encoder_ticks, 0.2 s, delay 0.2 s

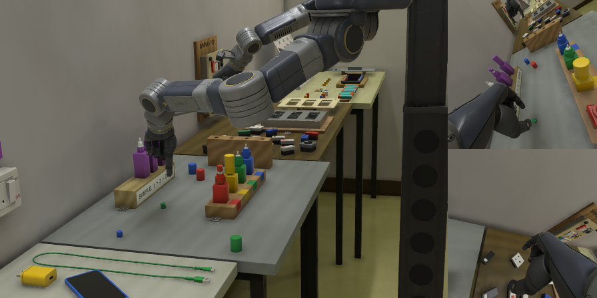R joints 64 99 -111 96 58 -53 78, 539 -371 171, 0 0 -100, 88 -48 0, 47, tips 15 4 124, 15 89 125, 6 43 74, -10 40 66, -22 39 60. L joints 58 72 -95 83 99 -56 -48, 507 196 110, -1 0 -100, -41 91 0, 13, tips 15 -27 125, 15 -67 126, 7 -43 74, -10 -40 66, -22 -39 60. Torso joints 598. Base. Camera -116 1641 576, 30 -92 -26, -95 -30 -4
2771,3173,785,3136,2708,1442,2931,47,15,4,124,15,89,125,6,43,74,-10,40,66,-22,39,60,2703,2866,969,2998,3177,1412,1507,13,15,-27,125,15,-67,126,7,-43,74,-10,-40,66,-22,-39,60,598,0,0,2048

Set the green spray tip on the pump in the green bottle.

2772,3173,785,3137,2708,1442,2932,47,15,5,124,15,89,125,6,43,75,-10,40,66,-21,39,60,2631,2802,965,2845,3206,1421,1352,13,15,-27,125,15,-67,126,7,-43,74,-10,-40,66,-21,-39,59,598,0,0,2048
